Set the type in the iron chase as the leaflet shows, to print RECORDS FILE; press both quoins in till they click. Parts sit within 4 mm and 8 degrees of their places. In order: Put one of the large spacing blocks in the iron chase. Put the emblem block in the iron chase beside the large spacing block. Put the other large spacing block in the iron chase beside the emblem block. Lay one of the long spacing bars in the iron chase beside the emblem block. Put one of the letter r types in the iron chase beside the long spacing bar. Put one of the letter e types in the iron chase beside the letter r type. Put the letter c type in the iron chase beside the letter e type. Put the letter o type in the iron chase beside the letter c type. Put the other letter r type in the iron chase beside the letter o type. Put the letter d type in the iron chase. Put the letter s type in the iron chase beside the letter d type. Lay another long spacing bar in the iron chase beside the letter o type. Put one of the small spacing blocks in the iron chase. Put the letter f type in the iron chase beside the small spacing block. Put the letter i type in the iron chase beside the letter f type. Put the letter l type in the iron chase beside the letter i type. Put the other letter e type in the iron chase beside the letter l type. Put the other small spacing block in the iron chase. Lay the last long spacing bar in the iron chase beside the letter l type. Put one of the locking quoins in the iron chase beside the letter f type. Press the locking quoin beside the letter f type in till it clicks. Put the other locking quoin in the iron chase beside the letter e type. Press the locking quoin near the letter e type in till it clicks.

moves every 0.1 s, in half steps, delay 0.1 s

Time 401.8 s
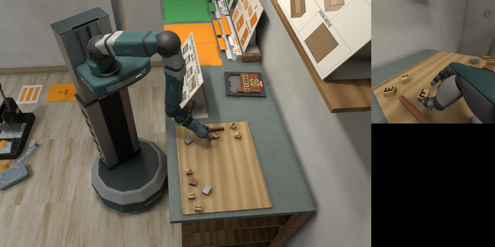C550 R536779465565570528540500408023t515521624i515573626m507544575e487657476

R515520506504500495500
R515520506
R513518505501500496500
R509510504
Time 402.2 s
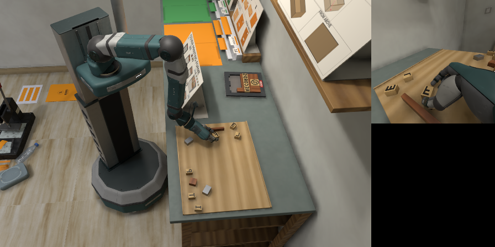C550 R539784466567568529540500408023t515521624i515573626m507544575e489662477

R502504501501500498500
hold
hold
hold
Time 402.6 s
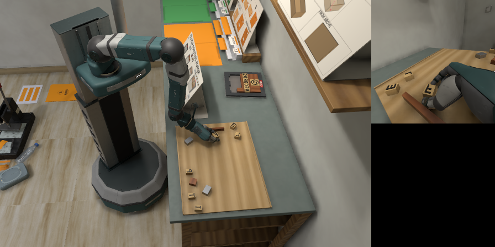C550 R541785467569566530540500408023t515521624i515573626m507544575e490665477

hold
R500498500
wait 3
Rt500505500i500494500
hold
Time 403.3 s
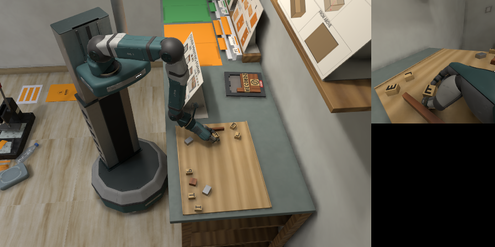C550 R541785467569566530540500408023t515521624i515573626m507544575e489664477

Rt500505500i500494500
Rt500504500i500494500
Rt500499500i500498500
Rt500503499i500495498m500500498
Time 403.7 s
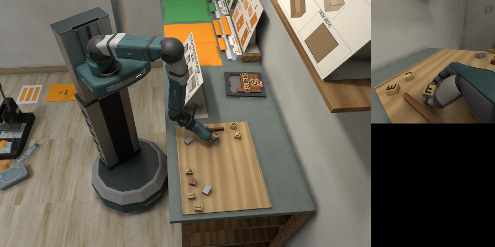C550 R541785467569566530540500408015t516525624i515567626m507544575e489664477

Rt500505499i501495498m500500497
Rt500507499i500494499m500500497
Rm500500497
Rm500500497
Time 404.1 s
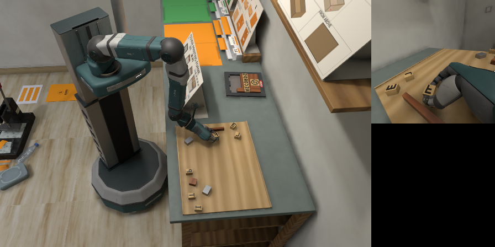C550 R541785467569566530540500408015t515525624i515566625m507544572e489664477

Rm500500497
Rt500505499m500500497
hold
R497502497499500502500
R493502491499500504500
R493500491499500504500
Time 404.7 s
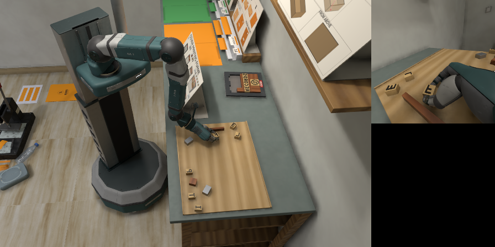C550 R540785467568567530540500408015t515525624i515566626m507544567e489664477

R495500496
hold
R498502499
hold
hold
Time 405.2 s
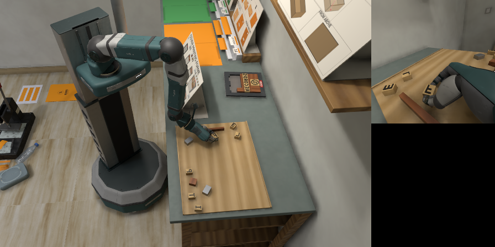C550 R539785465567568529539500408015t516525624i515566626m507544567e489664476

Rt500504499i501496499m500500499
Rt500501500i500499500
Rt500499500i500501500m500500501
Rt500497500i500503500m500500501
Rt500495500i500505500
Rt500494500i500508500m500500502
Rt499498500i500505500
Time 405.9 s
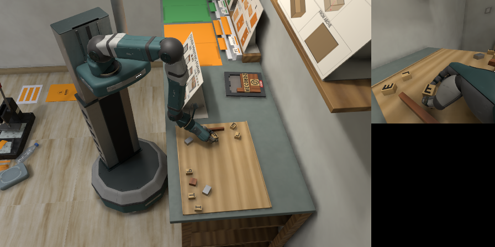C550 R539785465567568529539500408021t516521624i515570626m507544568e489664476

Rm499500505
Ri500499500m499500505
hold
Rm500500502
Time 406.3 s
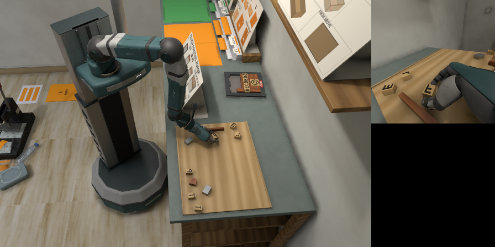C550 R539785465567568529539500408024t515520624i515574626m506544573e489664476

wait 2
R500470500
R500444500499498504500
R504450501488486523500
R507472503477470542500
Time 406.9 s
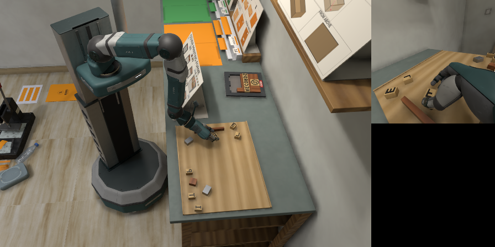C550 R539779465566569529540500408024t515520624i515574626m506544574e487657477

R511486504469458550500
R511490504465448549500
R510492506461442543500
R508494507461438538500
